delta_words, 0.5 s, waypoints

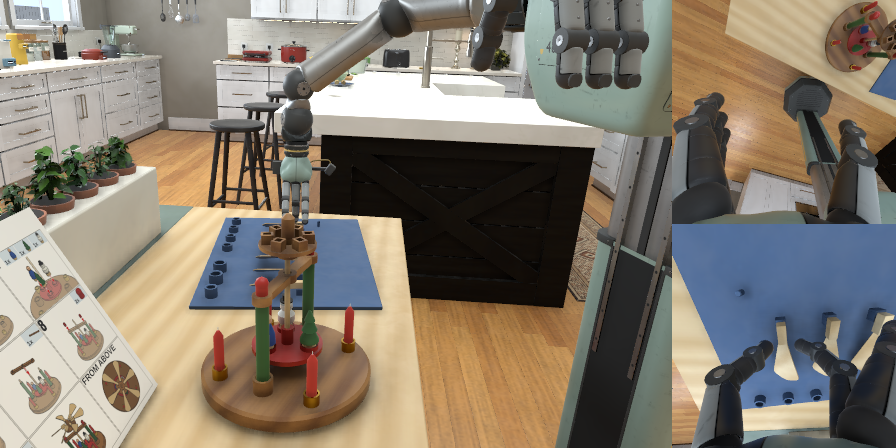R -86 434 1281, 0 100 -6, 6 -6 -100, 24, tips 0 -22 145, 23 103 129, 0 20 147, -23 102 129. L 154 14 438, 0 100 0, -27 0 96, 126, tips 0 76 145, 23 -74 147, 0 -74 147, -23 -74 147. Base. Camera 493, 1 34 94, 100 -3 0

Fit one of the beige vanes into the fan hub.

R down 17 tipaway 0 close 1t500500500i500499500m500500500r500500500 L right 0 tipaway 0 B500500500
